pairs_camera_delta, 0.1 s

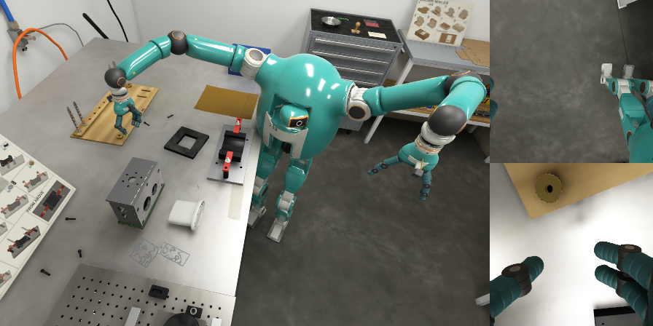R -489 -153 1176, -8 66 75, 45 -64 62, 44, tips 0 -33 145, 12 27 146, -12 28 146. L 451 57 813, -8 66 74, -86 -42 29, 126, tips 0 75 145, 12 -74 147, -12 -74 147. Base. Camera 1804, 8 -66 -75

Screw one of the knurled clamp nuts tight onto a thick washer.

R: position x=-38 y=-2 z=+7 rotation rx=+0.8 ry=-6.9 rz=-7.8 grip=-10 thumb thumb_x=+0 thumb_y=+5 thumb_z=+0 index index_x=+0 index_y=-1 index_z=+0 middle middle_x=+0 middle_y=-2 middle_z=+0 | L: position x=+0 y=+0 z=+0 | base forward=+0 left=+0 turn_left=+0.0
